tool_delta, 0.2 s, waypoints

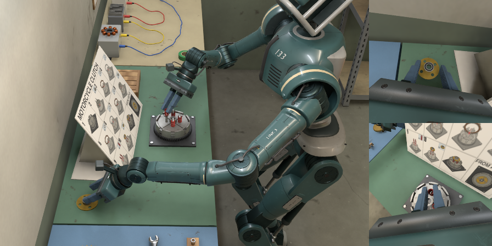R -31 1127 1457, -48 72 -50, -72 1 70, 14. L -258 1189 1098, -74 66 16, 21 0 98, 48. Base. Camera 1236, 2 63 77, 100 -3 0

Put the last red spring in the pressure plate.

R488500513499500501495 L500500500498500501500 B500500500
